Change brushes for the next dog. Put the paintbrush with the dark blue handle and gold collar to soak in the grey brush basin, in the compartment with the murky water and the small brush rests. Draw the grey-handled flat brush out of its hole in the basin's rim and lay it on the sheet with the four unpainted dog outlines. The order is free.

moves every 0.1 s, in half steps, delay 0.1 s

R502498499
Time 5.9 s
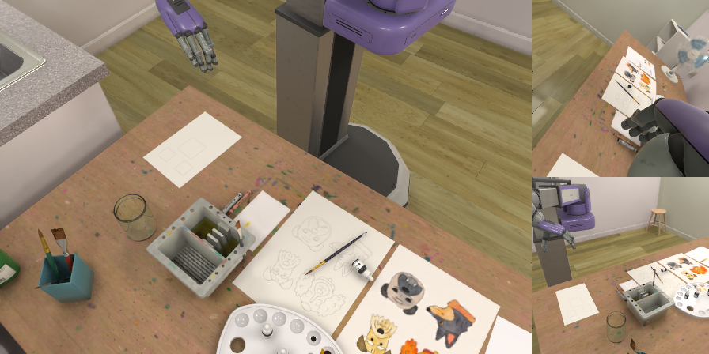C554 R455642442500600500569500428094t515490622i521603619m504605623r487605619l472601598e457596466

Rm500499500
Ri498500500m500485501r500493502l500498501
Ri496500500m500461494r500464501l501481507
Ri495500500m501442477r501441485l504457503
Rm502447465r503437465l509439482
Rm502468470r505459461l509450468
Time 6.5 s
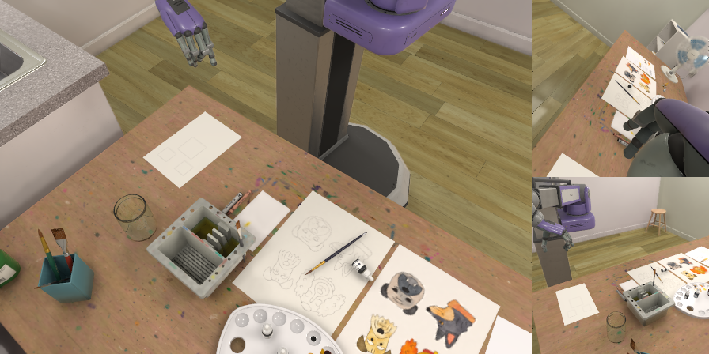C554 R455642442500600500569500428082t515490622i518603619m504569618r487573621l472583605e457596466

Ri499500500r503483470
Rm501497493r501497490l503491483
Rm500499497r500499493l502498494
R503500496t500504500i500497501l501499497
R504500495500502500500t500507500i500494502l501500498
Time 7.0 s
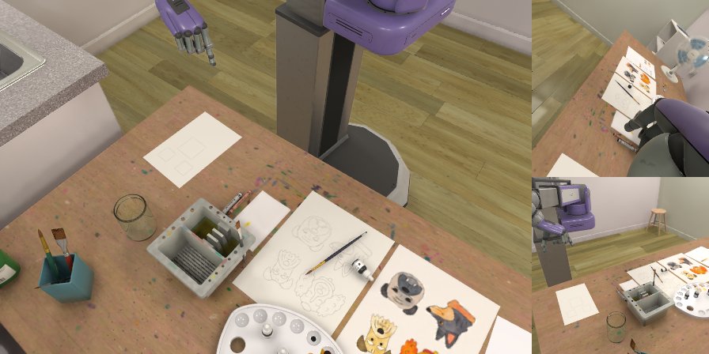C554 R455642442500600500569500428065t515490622i516603619m506537587r491532580l482533572e457596466

Rt500510500i499491503
Rt500511500i499490503
Rt500511496i499489497
Rt500512489i500489491
Rt500510487i501489486
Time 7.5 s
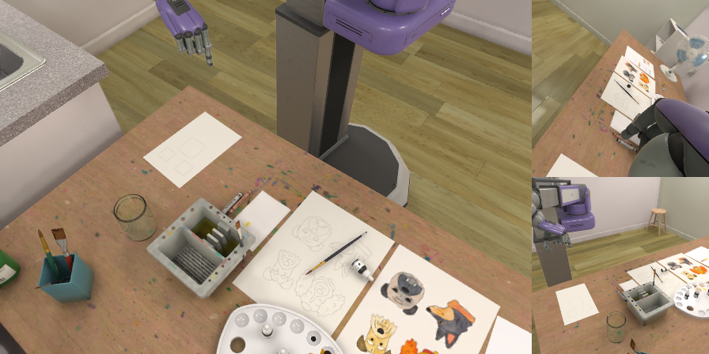C554 R455643442500600500569500427043t515505620i515589621m506536587r491532578l482532570e457596466

Rt501509488i502490486
Rt501508492i502490491
R504498498t501509495i501490496
Rt501510497i501491499
Rt501510498i500495500
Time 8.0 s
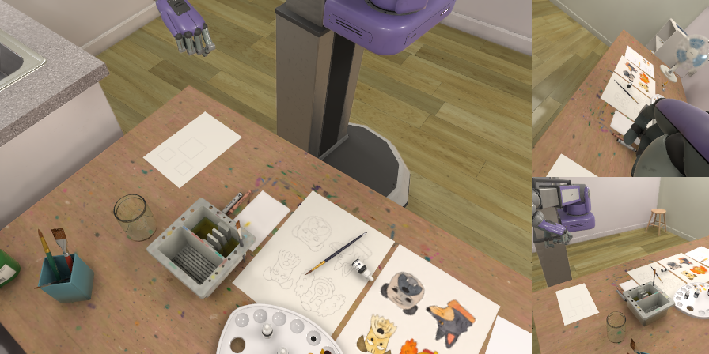C554 R455642442500600500569500427020t516520605i517573605m506536587r491532578l482532570e457596466

Rt501504499i501495500
R503498501
Rt500500499
Rt500502500
hold
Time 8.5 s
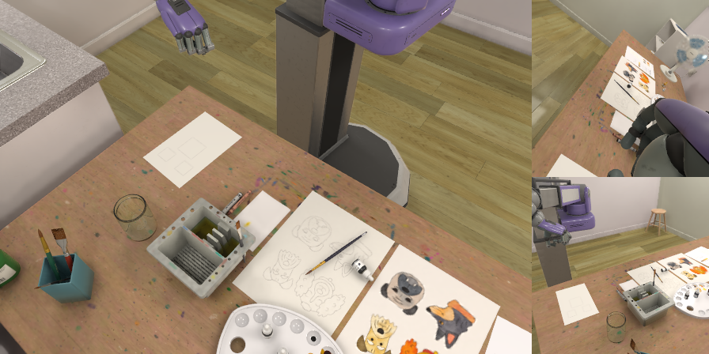C554 R455642442500600500569500427011t517526604i518567605m506536587r491532578l482532570e458596466

R502500495t500500499i500497499
R501508475497500504500t500501500i500499500
R497518450494502505500i500498499
R494530424490502507500i500501500
R493538404488506508500
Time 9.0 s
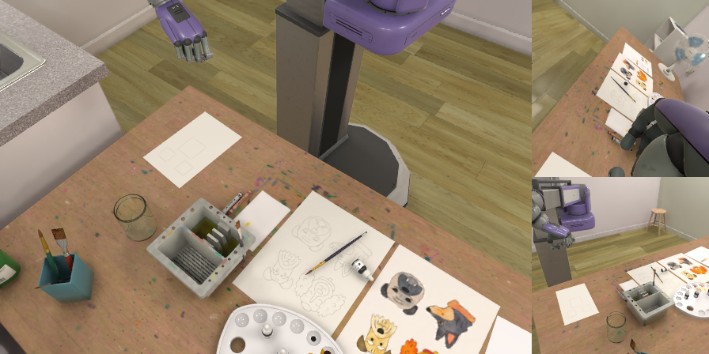C554 R454645435498600497568499427008t517529604i518565605m506536587r491532578l482532570e458597463

R497540398491516505500
R503538397493526499500
R509536401495532491500
R514532409498536488500
R516528417501538484500
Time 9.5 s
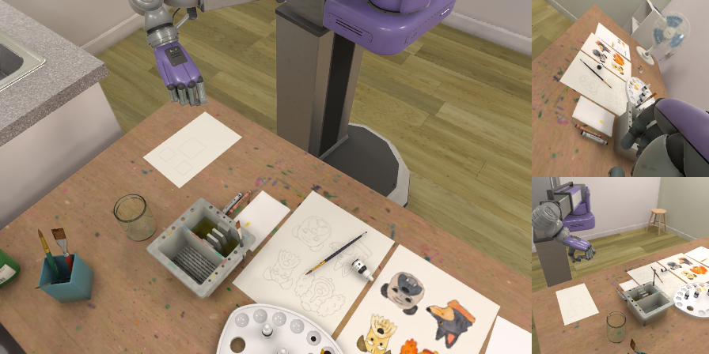C554 R454655410498600493554495416008t517529604i518566605m506536587r491532578l482532570e459606447

R516524422500536482500
R518524425499536480500
R520522429499536480500
R520520431499536480500
R521520433501534479500
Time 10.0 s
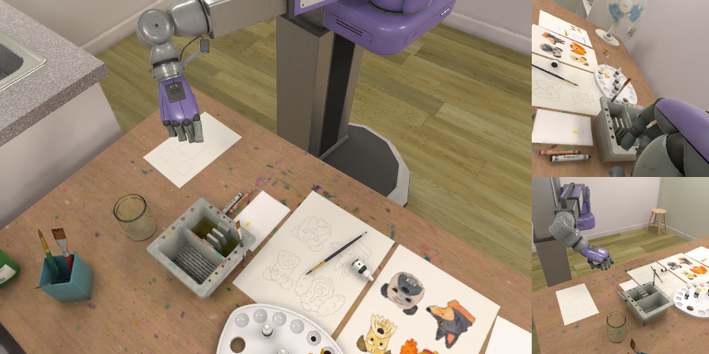C554 R458661391512599492524489404008t517529604i518566605m506536587r491532578l482532570e463614434

R521518433500534478500
R521518435500534478500
R521516440498534479500
R522516439497532477500
R522516439499532476500
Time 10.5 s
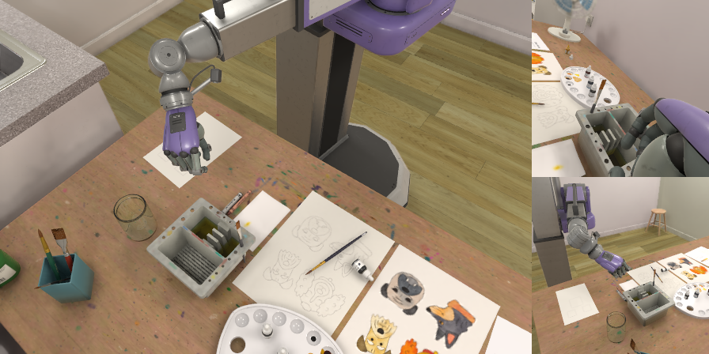C554 R463666375529595486493488401008t517529604i518566605m506536587r491532578l482532570e467621424

R523516441499532476500
R524514442499532476500
R524514442498530474500
R523514445498530474500
R522514446496530475500
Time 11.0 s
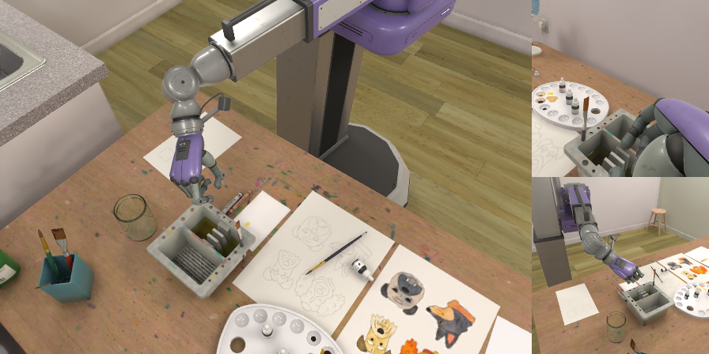C554 R469670359544586476465492407008t517529604i518566605m506536587r491532578l482532570e473627415

R522512450497530477500
R521512453497526477500
R520510460499522480500
R514508470499518485500
R509502482498512492500
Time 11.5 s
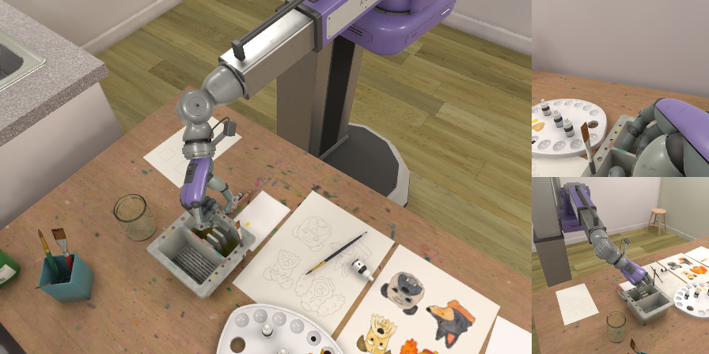C554 R474673347553576463444499417008t517529604i518566605m506536587r491532578l482532570e478633407

R503500494498504496500
hold
hold
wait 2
R510508497
R520520490497500499500
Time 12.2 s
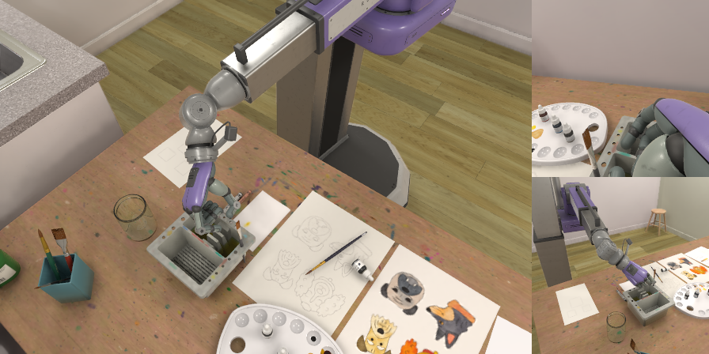C554 R474674345554574461441500419008t517529604i518566605m506536587r491532578l482532570e479635406

R527530486
R527534483496500500500
R527530483
R524526485
R520518490
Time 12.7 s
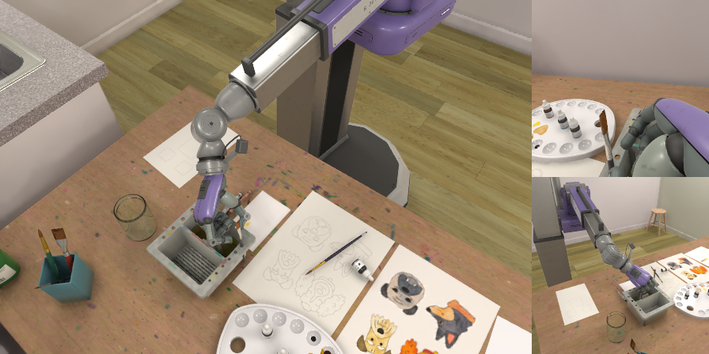C554 R479681342555573459441499419008t517529604i518566605m506536587r491532578l482532570e484642404

R514514493
hold
hold
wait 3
Rt500503500i500497500
Rt500505500i500495499
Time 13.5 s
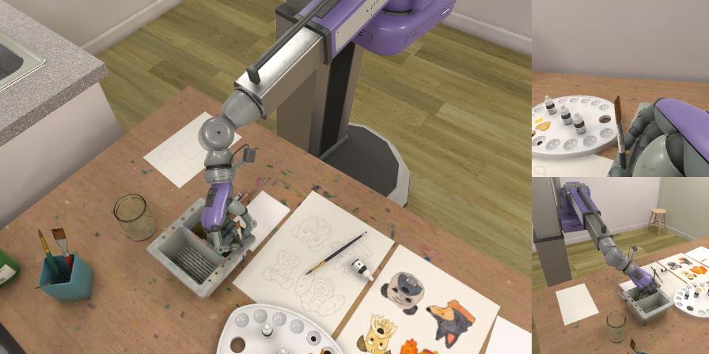C554 R482684340555573459441499419008t517529604i518566605m506536587r491532578l482532570e486644402

R501500502
Ri500495499
Rt500502500i501496499
Ri501496499
Rt500502500i501496499
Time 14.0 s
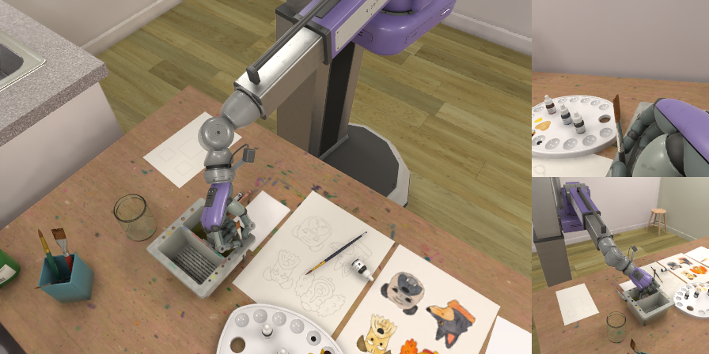C554 R482684340555573459441499419000t517534604i519559604m506536587r491532578l482532570e486645402

Rt500503500i500496499
Rt500504500i500496499
Rt500504500i500496499
Rt500500499i500499500
Rt501502497i501497498m500499498r500499497l501500498
Rt501504496i501495497m500498496r500499496l501499496
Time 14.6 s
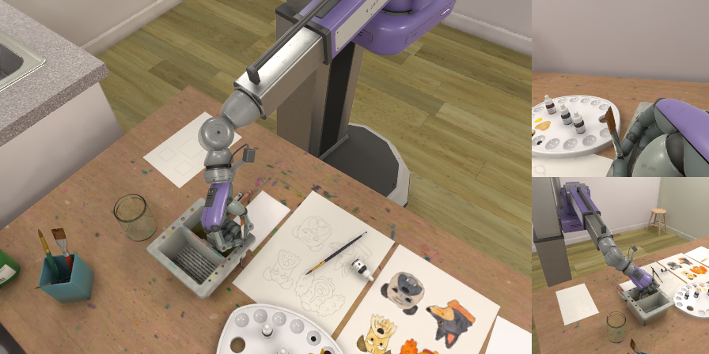C554 R482684340555573459441499419000t517537605i519555603m506536587r491532578l482532570e486645402

Ri501496497m500498496r500499496l502499496
Rt500505498i501495497m500498496r500499496l502499496
Rm501498496r500499496l502500496
Rm501499496r500499496l501499496
R501490502m500499496r500499496l501499496
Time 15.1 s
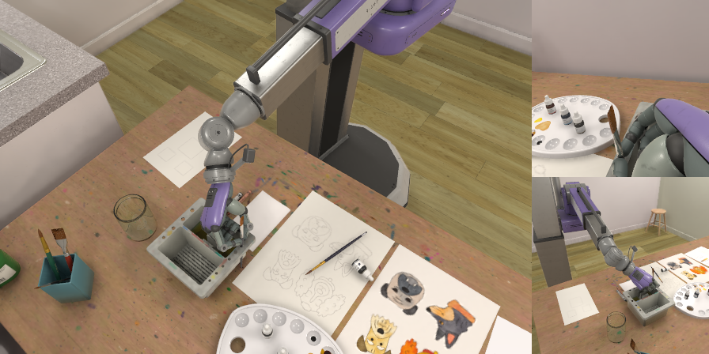C554 R482684340555573459441499419000t517538604i520555603m506534581r491530574l483531565e486645402

R501474502m500499496r500499496l500499496
R500454504m500499496r500499496
R500436504m500499496r500499496l500500498
R501426506m500499496r500499496l501501498
R501422506
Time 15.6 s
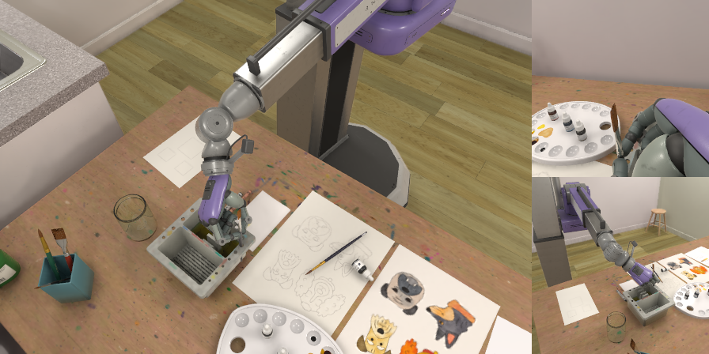C554 R482676341554573459441499419000t517538604i520555603m507532575r492529569l483530559e486638403

R501426506m500500497r500500496l500501499
R501436506
R500454504
R501478502t501505498m500501498r500501497
hold
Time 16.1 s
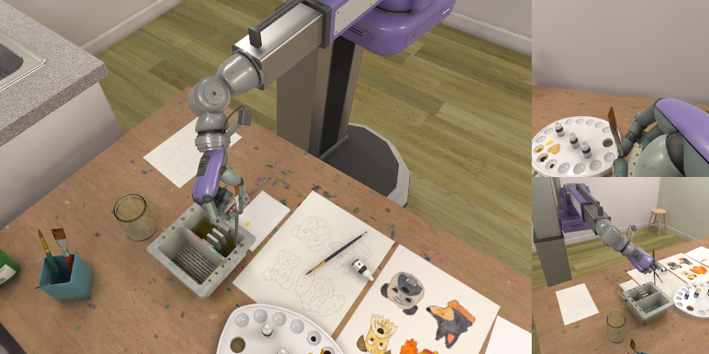C554 R481660342554573459441499419000t517538604i520555603m507532571r492528565l483531557e486624405

hold
R507486501504494507500
R512472501509486513500
R516462501513478520500
R518462500514474522500
